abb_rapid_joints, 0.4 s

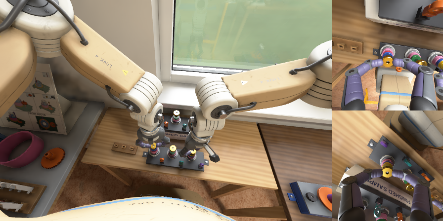R joints 95 1 -109 105 -71 -2 69, 303 -69 69, 0 0 -100, -56 83 0, 18, tips 0 -18 130, 0 17 130. L joints 110 -4 -129 110 -46 5 -59, 304 87 69, 0 0 -100, 19 -98 0, 18, tips 0 18 129, 0 -17 131. Torso joints 462. Base. Camera 99 10 584, 61 8 -79, 12 -99 0
T_ROB_R: MoveAbsJ [94.9,0.7,-109.0,105.0,-71.0,-2.2,69.0], vmax, fine, tool0;
T_ROB_R: g_MoveTo 18.3;
T_ROB_R: Set_thumb [0.0,-18.2,129.6];
T_ROB_R: Set_index [0.0,16.7,130.4];
T_ROB_L: MoveAbsJ [110.4,-4.4,-129.3,110.1,-46.2,4.7,-59.4], vmax, fine, tool0;
T_ROB_L: g_MoveTo 18.4;
T_ROB_L: Set_thumb [0.0,18.1,129.4];
T_ROB_L: Set_index [0.0,-16.9,130.6];
Set_torso [462.1];
Set_base [0.0,0.0,0.0];

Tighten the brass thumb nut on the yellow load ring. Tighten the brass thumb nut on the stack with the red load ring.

T_ROB_R: MoveAbsJ [95.1,0.3,-109.8,104.1,-70.2,-1.7,119.4], vmax, fine, tool0;
T_ROB_R: g_MoveTo 3.8;
T_ROB_R: Set_thumb [0.0,-0.8,117.8];
T_ROB_R: Set_index [0.0,-11.4,110.7];
T_ROB_L: MoveAbsJ [110.3,-4.8,-129.9,109.9,-45.6,4.6,-110.4], vmax, fine, tool0;
T_ROB_L: g_MoveTo 3.9;
T_ROB_L: Set_thumb [0.0,0.3,117.7];
T_ROB_L: Set_index [0.0,10.8,110.7];
Set_torso [463.1];
Set_base [-0.1,0.1,0.0];
